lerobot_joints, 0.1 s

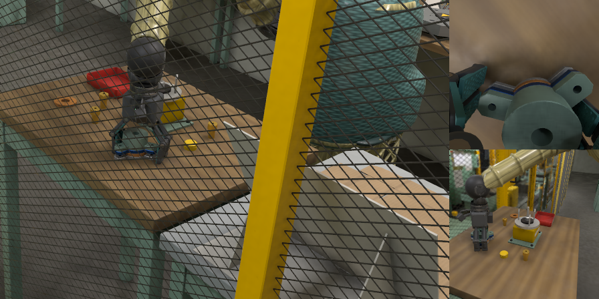R joints 127 12 38 82 -42 -61 15, 847 -38 9, 0 1 -100, 43 -90 0, 94. Torso joints 432. Camera 1785 897 726, -71 -53 -46, -64 76 12
{"j1.pos": 126.6, "j2.pos": 11.7, "j3.pos": 38.4, "j4.pos": 82.3, "j5.pos": -42.2, "j6.pos": -61.5, "j7.pos": 15.5, "grip.pos": 84, "t1.pos": 431.8}

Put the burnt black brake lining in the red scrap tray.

{"j1.pos": 127.0, "j2.pos": 11.7, "j3.pos": 38.5, "j4.pos": 82.2, "j5.pos": -42.0, "j6.pos": -62.0, "j7.pos": 15.3, "grip.pos": 84, "t1.pos": 431.9}
